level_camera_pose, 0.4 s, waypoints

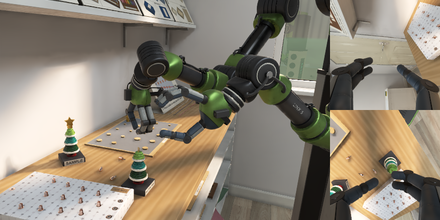R -71 288 794, -1 100 0, 56 0 -83, 24, tips 0 -21 129, 12 20 131, -12 21 131. L 6 173 569, -96 13 -26, 13 99 3, 53, tips 0 35 145, 12 -35 146, -12 -35 146. Base. Camera 1265, 1 26 96, 100 -4 0
R482572448499600500556500417024t500500500i500500500m500500500 L501543392404513474513599503053t500500500i500500500m500500500 B500500500

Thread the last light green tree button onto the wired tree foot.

R477576486499600499562500421024i500499500m500499499
